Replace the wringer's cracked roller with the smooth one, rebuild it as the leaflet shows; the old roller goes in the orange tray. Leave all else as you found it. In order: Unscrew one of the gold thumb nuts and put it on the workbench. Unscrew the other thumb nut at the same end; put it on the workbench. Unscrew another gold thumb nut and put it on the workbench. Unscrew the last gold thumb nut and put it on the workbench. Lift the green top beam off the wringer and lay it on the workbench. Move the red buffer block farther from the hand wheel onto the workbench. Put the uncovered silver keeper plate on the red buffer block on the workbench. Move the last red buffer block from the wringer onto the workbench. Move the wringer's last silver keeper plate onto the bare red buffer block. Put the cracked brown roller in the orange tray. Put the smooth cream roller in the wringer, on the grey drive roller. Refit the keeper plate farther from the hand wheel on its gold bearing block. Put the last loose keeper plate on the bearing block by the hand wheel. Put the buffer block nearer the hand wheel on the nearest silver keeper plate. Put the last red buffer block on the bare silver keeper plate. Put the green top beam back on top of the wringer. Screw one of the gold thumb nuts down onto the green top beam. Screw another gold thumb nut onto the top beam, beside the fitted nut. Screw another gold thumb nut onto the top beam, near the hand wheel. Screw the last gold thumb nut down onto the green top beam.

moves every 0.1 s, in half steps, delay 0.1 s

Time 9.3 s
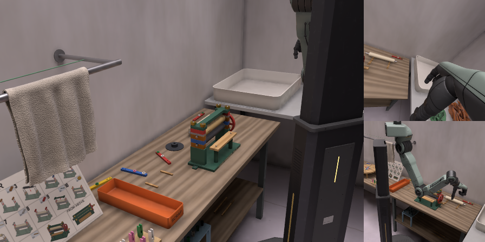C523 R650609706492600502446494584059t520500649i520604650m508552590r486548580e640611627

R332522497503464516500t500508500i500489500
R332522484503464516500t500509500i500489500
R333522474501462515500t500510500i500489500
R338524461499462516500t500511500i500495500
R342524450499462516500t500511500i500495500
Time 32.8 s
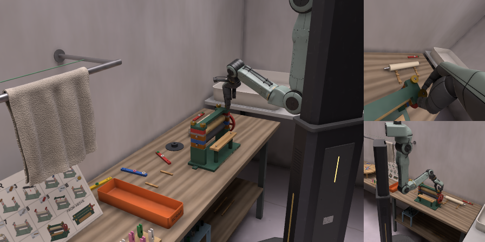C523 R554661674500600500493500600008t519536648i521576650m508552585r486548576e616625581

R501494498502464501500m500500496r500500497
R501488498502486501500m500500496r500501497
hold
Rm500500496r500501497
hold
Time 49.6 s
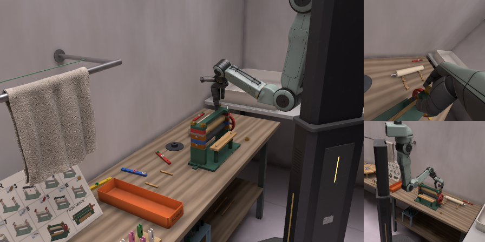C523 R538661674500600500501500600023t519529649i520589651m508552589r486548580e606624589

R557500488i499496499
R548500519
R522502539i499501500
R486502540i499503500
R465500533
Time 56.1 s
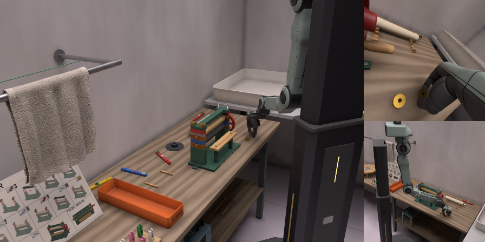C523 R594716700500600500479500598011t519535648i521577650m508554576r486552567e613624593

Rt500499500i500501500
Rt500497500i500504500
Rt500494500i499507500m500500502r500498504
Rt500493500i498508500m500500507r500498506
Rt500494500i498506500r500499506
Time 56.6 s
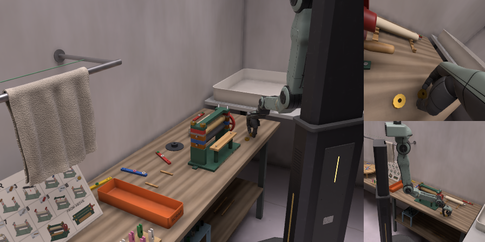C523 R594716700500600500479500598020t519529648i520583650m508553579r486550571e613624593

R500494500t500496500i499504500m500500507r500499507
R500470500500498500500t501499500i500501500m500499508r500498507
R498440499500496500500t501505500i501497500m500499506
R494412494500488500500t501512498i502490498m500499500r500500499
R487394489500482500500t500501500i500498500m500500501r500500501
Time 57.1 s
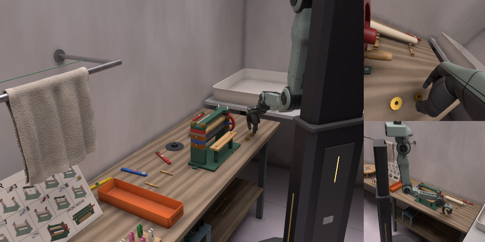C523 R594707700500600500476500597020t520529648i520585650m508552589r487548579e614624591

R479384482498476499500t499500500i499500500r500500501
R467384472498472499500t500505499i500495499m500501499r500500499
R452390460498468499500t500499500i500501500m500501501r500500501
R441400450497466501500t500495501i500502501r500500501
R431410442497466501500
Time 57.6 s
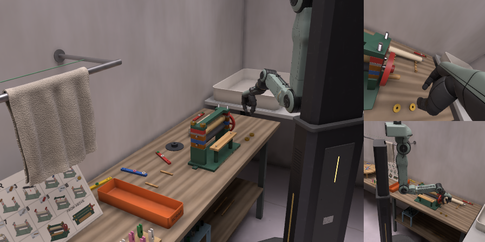C523 R585676692501600501453500588015t520533648i520582649m508553589r487548579e614625583

R423422435497464501500
R415434428497462501500
R412446425497462501500
R409454422497462501500
R405462420497462501500
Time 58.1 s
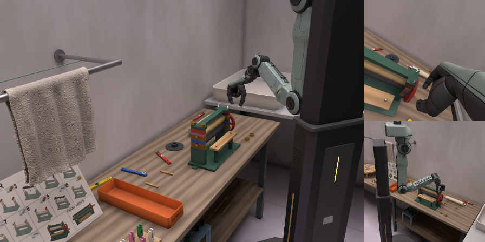C523 R561656671501600501424500565021t520529649i520584650m508553590r487548580e616625579

R404470418497462501500
R402476417497462501500
R402482417499464502500
R400488417499466504500
R400492415497466503500
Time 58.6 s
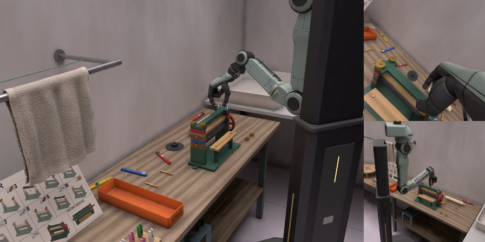C523 R535650649501600501407500536021t520529649i520584650m508553590r487548580e616625581

R400494415497468501500
R402498417497472501500
R406500423497474501500
R425506436497480503500
R446516454497488503500
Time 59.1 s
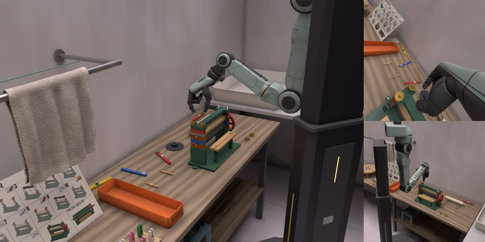C523 R512649629501600501401501513021t520529649i520584650m508553590r487548580e609625586

R471536475499492502500
R489550490499496502500
R499554497
R500544500
R500526500
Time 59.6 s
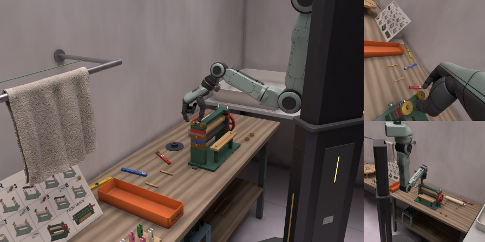C523 R506661624501600500400501508021t520529649i520584650m508553590r487548580e609625586

hold
hold
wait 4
R501498503
hold
R500500500
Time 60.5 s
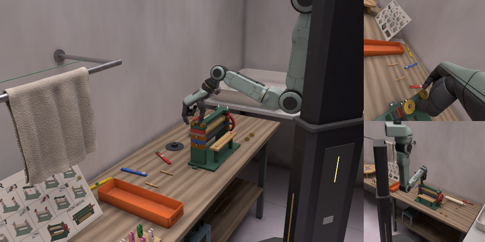C523 R507662624500600500400500508021t520529649i520584650m508553590r487548580e609625585

hold
Rt500503500i500498500
Rt500506500i500495500
Rt500509500i501492500
Rt500504500i500495500
Rt500504500i500498500
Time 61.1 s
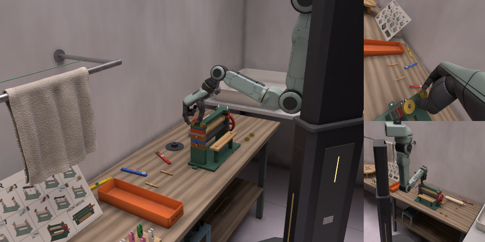C523 R506662624500600500400500508011t520536649i521578650m508553590r487548580e609625585

Rt501511497i502488497m500500499r500500499
Rt503532488i506467487m500500496r500500497
Rt506549474i510451472r500500496
R500498500500494500500t507552471i511449469m500500496r500500496
R500498500500470500500t508552470i512448468m500500496r500500497
R500498500500446500500m500500496r500500497
R497498501500434500500t508549472i512447469m500500496r500501497
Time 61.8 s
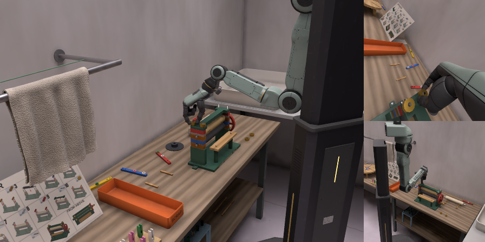C523 R507662624500600500400500499006t519540648i521577650m508553584r487548575e608625586

R496498501500426500500t507547474i511447470m500500496r500501497
R496498501500420500500t507546475i511448471m500500496r500501497
R496498499498414499500t507545477i511450473m500500497r500501497
R496498499499412497500t506544478i510451474m500501497r500501497
R496498499498442499500t506543478i510452475r500501498
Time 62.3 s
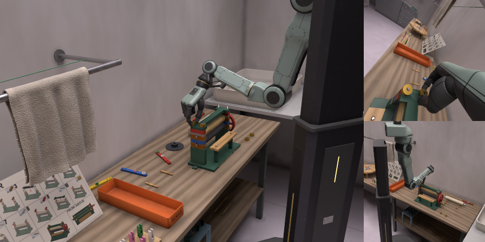C523 R507662625499600501425500434006t519540648i521578649m508553578r486550570e594622598

R497498497498478499500t506542479i510453476r500502498
hold
Rt505541480i509454477
Rt504534486i507462484
Rt502513496i503485496
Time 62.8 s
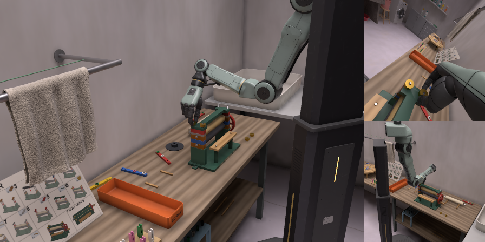C523 R507662625500600500444500417007t519540648i521577650m508554576r486552567e587619603

Rt501500500i500501500
Ri499502500
Rt501501499i499502500
Ri499501500
Rt501500499i500503500
Rt500495500i499506500m500499503r500498503
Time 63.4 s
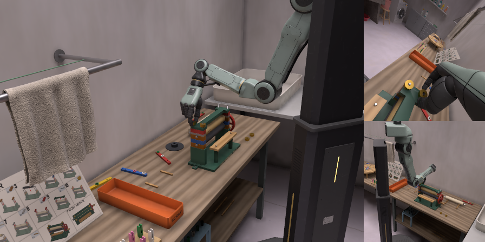C523 R507662625500600500444500417012t519535648i520579650m508554576r486552567e587619603

Rt500492500i499506500m500498508r500497507
Ri499503500m500498509r500497508
R500500500500504500500t500497501m500500507r500498507
R500500500500530500500t500500501i500498500m499501506r500500505
R502500501500556500500m500500503r500500504
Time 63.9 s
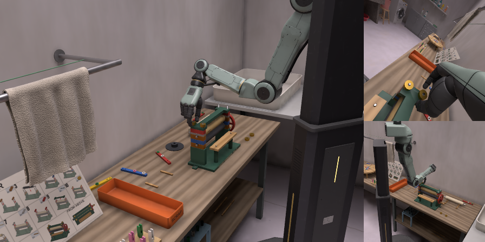C523 R507662624500600500444500417022t519527648i520585650m508552585r487548576e588619603

R511498506502544501500m500500503
R519496511502518501500
R532496505
R544500496
R544502509
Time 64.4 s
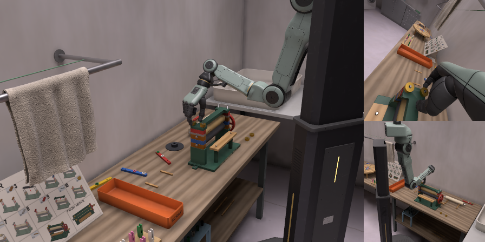C523 R511661625500600500423500437024t519528649i519590651m508552590r487548580e598623595

R536500531i501491499
R507500547i501491499
R474500550i500494499
R454500529
R453502496i499501500
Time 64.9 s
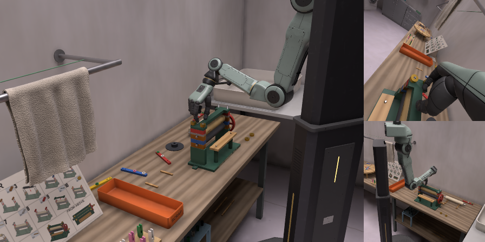C523 R513661634500600500423500437019t519528649i521579649m508552590r487548580e594621601

R473500467i499503501
R499498449i498507501
R528500448i498508501
R554504455i500501500
R553502493i501493499
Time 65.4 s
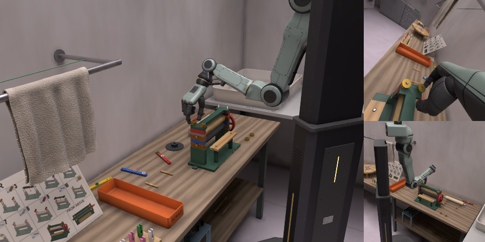C523 R509661628500600500422500437025t519528649i519592651m508552590r487548580e596622598

R538500530i501490499
R504502550i500494499
R474502550i500495500
R455500527i499499500
R451500494i499503501
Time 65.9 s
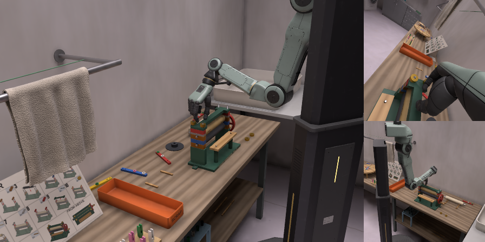C523 R513661634500600500423500437019t519528649i520579650m508552590r487548580e595621601

R472500465i499504500
R499500449i498508501
R528502448i498509501
R554502455
R553500493i500493499
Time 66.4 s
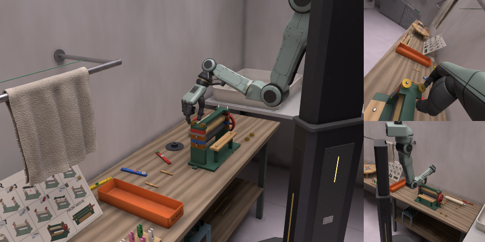C523 R511661626500600500422500437025t519528649i518593651m508552590r487548580e598623596

R538500530i501490499
R504502550i500493499
R472502552i500494499
R453502526
R453500496i499503501
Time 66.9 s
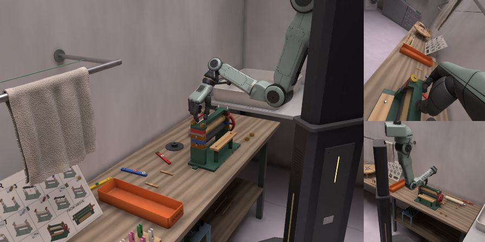C523 R513661634500600500423500436018t519528649i520579649m508552590r487548580e594621601

R474498466i499504501
R497500448i498507502
R527502448i498507501
R553504457i499501500
R553500493i500493499
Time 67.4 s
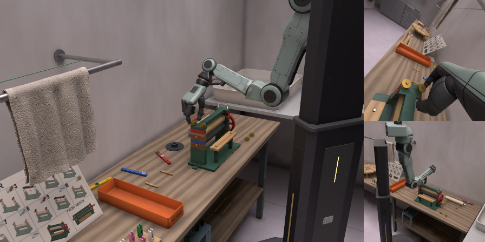C523 R509661628500600500422500437025t519528649i519592651m508552590r487548580e596622598

R538500530i501490499
R506502551i500493499
R473502552i500494499
R453500526
R451500496i499502500
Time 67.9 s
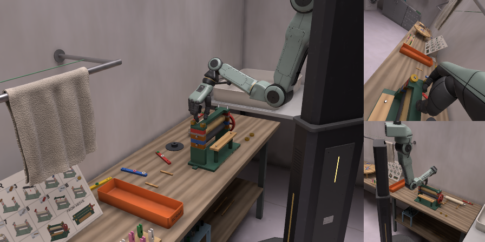C523 R515661633500600500423500436018t519528649i520579649m508552590r487548580e596622599

R472500465i499504500
R499500449i498507501
R528500448i498508501
R553502457
R553500493i500492499
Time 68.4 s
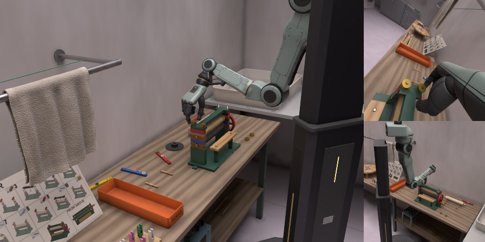C523 R511661626500600500422500437025t519528649i518593651m508552590r487548580e598623596

R538500530i501490499
R504502550i500493499
R472502552i500495499
R455502527
R453500494i499503501
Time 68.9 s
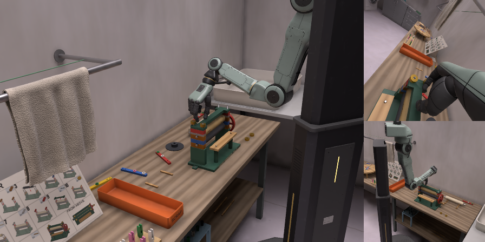C523 R513661634500600500423500436018t519528649i521579649m508552590r487548580e594621601

R472498465
R497500448i498507502
R527502448i498508502
R552504454i499502500
R554500491i500493499
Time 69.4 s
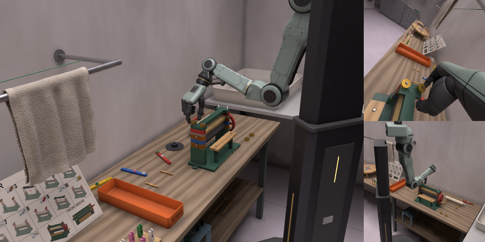C523 R510661626500600500422500437025t519528649i518593651m508552590r487548580e598623596

R540500531i501490499
R506502551i500493499
R472502552i500494499
R453502526i499498499
R453500494i499502500
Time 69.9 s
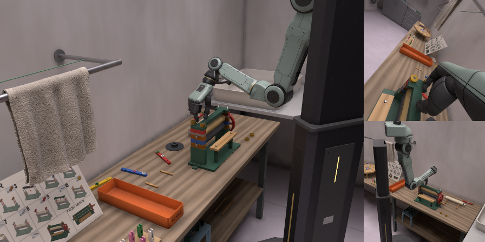C523 R515661633500600500423500436019t519528649i520579650m508552590r487548580e596622599

R474498466i499504500
R494498449i499505501
R501504449
R495506465
R491502482
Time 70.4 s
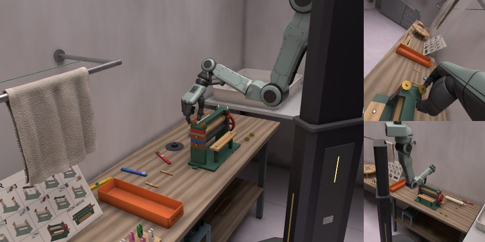C523 R508661626500600500422501437021t519528649i519586650m508552590r487548580e594622598

hold
hold
hold
hold
hold
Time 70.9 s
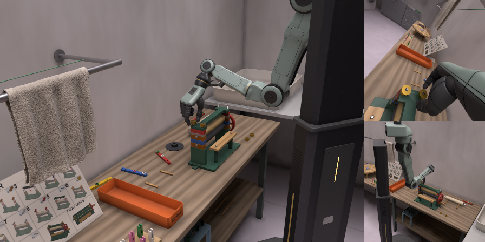C523 R507661624500600500423500437021t519528649i520584650m508552590r487548580e594622598

hold
R500500500
hold
hold
Rt500505500i500496500
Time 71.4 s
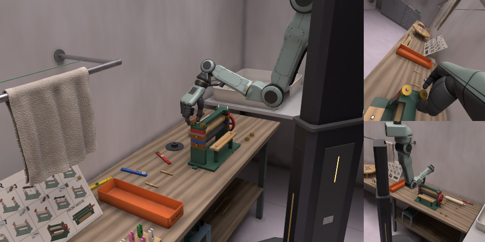C523 R507661624500600500423500437021t519528649i520584650m508552590r487548580e594622598

Rt500507500i501494500
Ri501494500
Rt500505500i501494500
Rt500502499i500498499
Rt501507498i501493498m500500498r500500498
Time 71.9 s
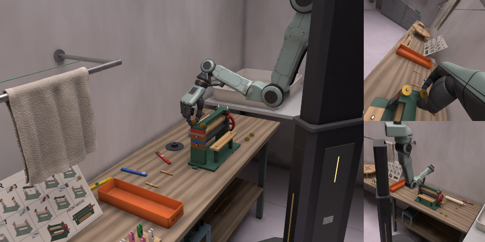C523 R507661624500600500423500437011t519535649i521578650m508552590r487548580e594622598

Rt501513496i502487496m500499496r500500496
Rt501516495i502485495
R500500500500486500500m500500496r500500496
R500500500500454500500i502485496m500500496r500500497
R500496500500446500500t502515496m500500496r500500497
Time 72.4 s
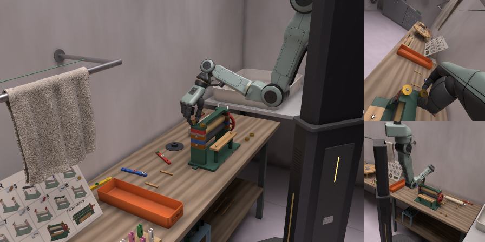C523 R507661624500600500429500430008t519537648i521576649m508552584r487548574e591620600

R500490500498468499500m500500496r500501497
R500488500
Rm500500496r500501497
hold
R500498500m500501497r500501498
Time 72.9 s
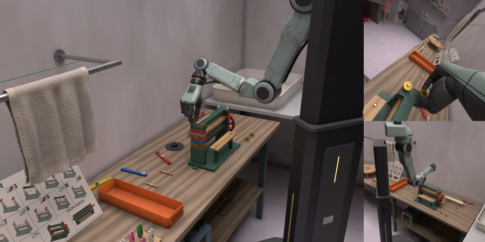C523 R507659624500600500445500417008t519536648i521576650m508552578r487550570e587619603

hold
Rm500502499r500502498
R501498498
R501482498
R499464496500502500500
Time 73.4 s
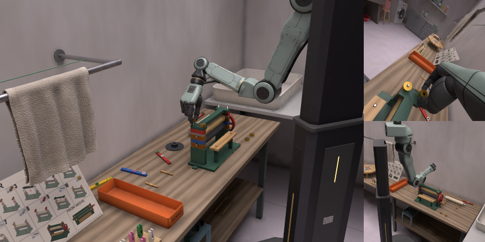C523 R507659624500600500445500417009t519536648i521576650m509554576r486552567e587619603

R496468482500506500500
R490484463500508500500
R482502435500514500500
R476518409500522500500
R476544399500530500500
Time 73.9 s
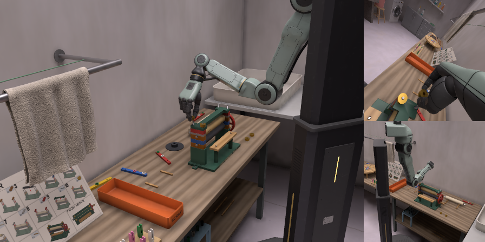C523 R504654616500600500439500421009t519537648i521576650m509554576r486552567e588620599

R476566403499534502500
R478586416499536502500
R483602433499538502500
R488614449499540502500
R490622461499540504500
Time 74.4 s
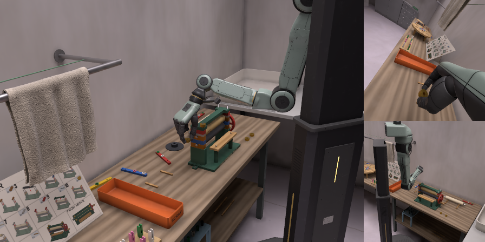C523 R498676591502600500415501447009t519537648i521576650m509554576r486552567e603624586

R495624473501536504500
R498624482501532503500
R499610489501528503500
R499592496501520503500
R500568500501512503500
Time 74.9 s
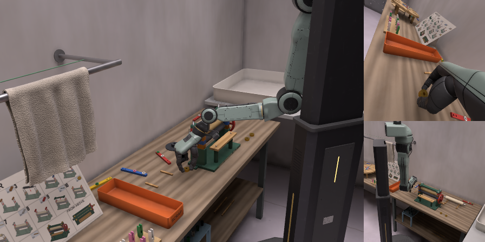C523 R497705585501600500404501473009t519537648i521576650m509554576r486552567e605624584

R502544501499506502500
R502522501
hold
hold
hold
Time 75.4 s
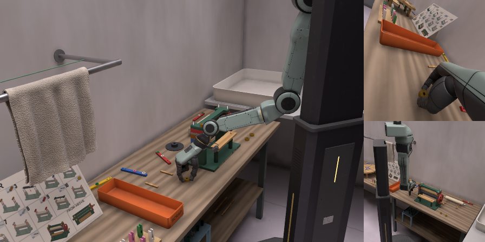C523 R497716585500600500402500478009t519537648i521576650m509554576r486552567e603624584

hold
hold
R497500501
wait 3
Rt501508498i501492498
Rt500501500i500499500
Rt500499500i500501500
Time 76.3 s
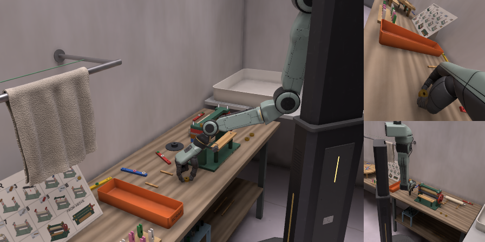C523 R496716585500600500402500478010t519536648i521576650m509554576r486552567e602624584

hold
Rt500500499i500501500
Rt500499500i500501500
Rt500496500i499505500
Rt500494500i499507500m500498504r500498505
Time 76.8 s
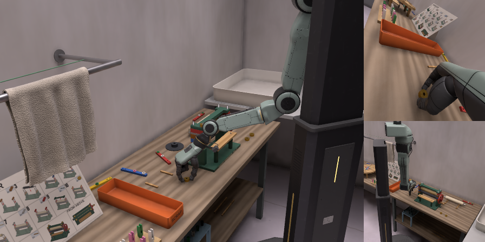C523 R496716585500600500402500478013t519534648i521578650m509554576r486552567e602624584

Ri499507500m500499507r500496508
Rt500498500i499505500m500500507r500498509
R500488500m499500507r500499507
R502460501500502500500m499500506
R501430503500504500500i500498500m500499504r500500502
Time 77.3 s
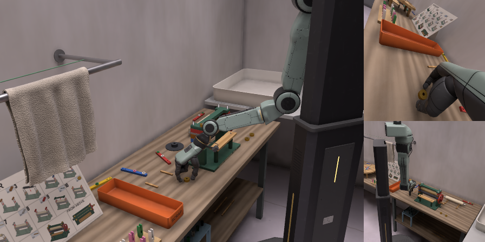C523 R496715585500600500402500478022t519529648i519587650m508553584r487549577e603624584

R503404503500506500500i500497500m500500503r500500501
R504388506500510500500
R508378513500512500500i500498500
R512372521501514498500
R519374530501516498500
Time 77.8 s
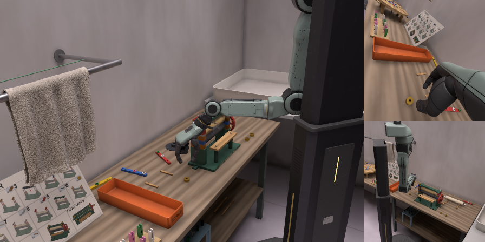C523 R498685587499600500401499487021t519529648i520584650m508552589r487548579e613625583

R527380543501516498500
R539390558499516497500
R549406572499516497500
R557430587501514498500
R556454589501512498500
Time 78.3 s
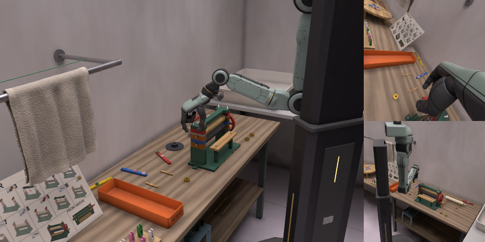C523 R506657600499600500400499501020t519529648i520584650m508552589r487548579e616625582

R549478574501508498500
R535502552501504498500
R519528530501502498500
R506544513
R501550503
